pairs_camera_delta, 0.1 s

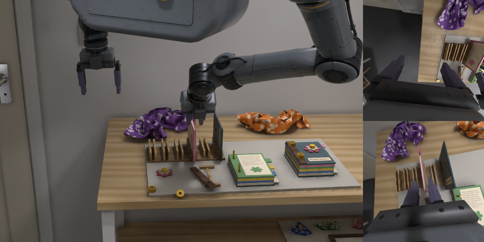R 39 -5 1551, -7 50 86, 99 -3 10, 26. L -240 -95 1571, 4 91 42, 100 -3 -3, 94. Base. Camera 731, 1 -93 -38

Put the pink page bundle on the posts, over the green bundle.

R: position x=+1 y=+19 z=+8 rotation rx=+0.0 ry=+0.0 rz=+0.1 | L: position x=+0 y=+0 z=+0 | base forward=+0 left=+0 turn_left=+0.0
